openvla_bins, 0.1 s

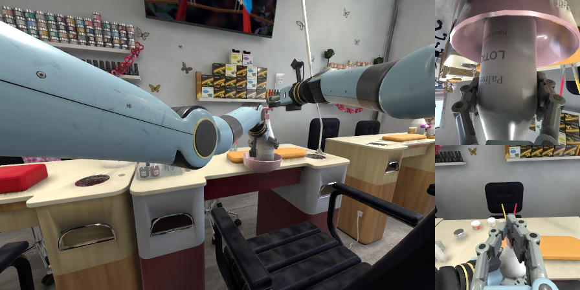R 198 -164 628, -33 -8 94, 94 -7 32, 0. L 203 4 707, 42 44 80, -86 -10 50, 82. Head 26 12. Camera 253, 0 -98 -21

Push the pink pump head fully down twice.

128 128 128 128 128 128 0 128 128 128 128 128 128 140 128 128
